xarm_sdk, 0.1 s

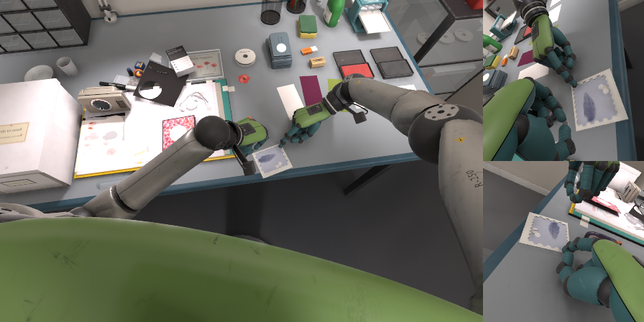R 508 -79 -14, -34 6 -94, -31 93 17, 0, tips 32 78 94, 29 110 121, 6 40 64, -10 38 59, -22 37 55. L 417 54 47, 3 0 -100, -78 63 -2, 0, tips 18 -36 107, 18 -56 108, 7 -44 70, -10 -41 61, -22 -40 56. Camera 107 14 681, 39 9 -92, 23 -97 0
right.set_servo_cartesian([508.2, -79.3, -13.5, 169.6, -17.4, -158.2])
right.set_gripper_position(0)
right.move_thumb(32.3, 78.3, 94.2)
right.move_index(28.8, 109.7, 121.3)
right.move_middle(5.7, 40.2, 63.6)
right.move_ring(-10.0, 37.9, 59.0)
right.move_little(-22.3, 37.4, 55.0)
left.set_servo_cartesian([417.4, 53.5, 47.3, -178.7, 0.8, -128.9])
left.set_gripper_position(0)
left.move_thumb(18.0, -35.7, 106.6)
left.move_index(18.5, -55.8, 108.4)
left.move_middle(6.7, -43.6, 69.6)
left.move_ring(-10.4, -40.5, 61.3)
left.move_little(-21.6, -40.0, 55.8)

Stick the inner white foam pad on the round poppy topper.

right.set_servo_cartesian([508.3, -80.2, -18.3, 170.8, -17.4, -158.6])
right.move_thumb(32.3, 78.2, 94.1)
right.move_index(25.8, 101.8, 124.0)
right.move_middle(5.7, 40.2, 63.5)
right.move_ring(-10.0, 38.0, 59.0)
right.move_little(-21.7, 37.7, 55.7)
left.set_servo_cartesian([419.0, 102.3, 51.3, -179.1, 0.7, -129.1])
left.move_thumb(18.3, -38.3, 105.5)
left.move_index(18.6, -53.8, 107.4)
left.move_middle(6.6, -43.6, 69.6)
left.move_ring(-10.5, -40.6, 61.0)
left.move_little(-21.2, -40.0, 55.9)
